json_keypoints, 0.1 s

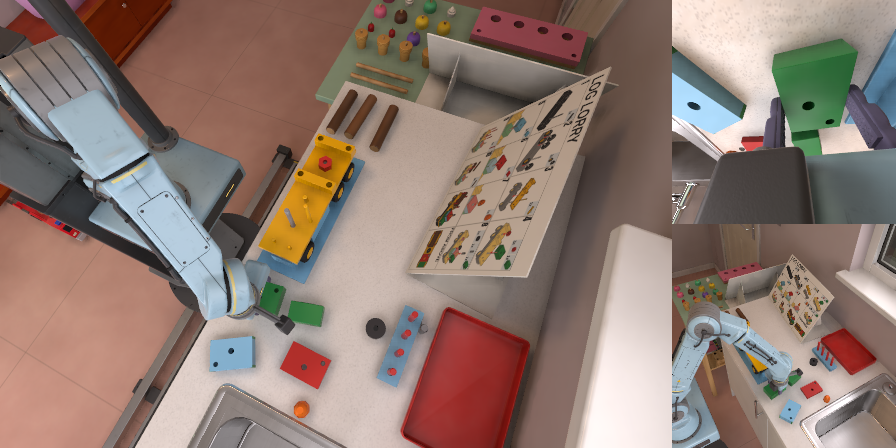R 467 -128 30, 0 1 -100, -17 99 0, 58. Base. Camera 709 -151 769, -21 32 -92, 90 42 -6
{"arm": {"points": [467.1, -129.0, 150.1, 473.7, -166.7, 29.9, 460.9, -90.1, 30.3]}, "base": [0.0, 0.0, 0.000]}

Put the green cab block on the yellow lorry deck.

{"arm": {"points": [467.1, -128.9, 150.3, 470.7, -147.2, 30.2, 464.3, -109.4, 30.4]}, "base": [0.0, -0.1, 0.000]}
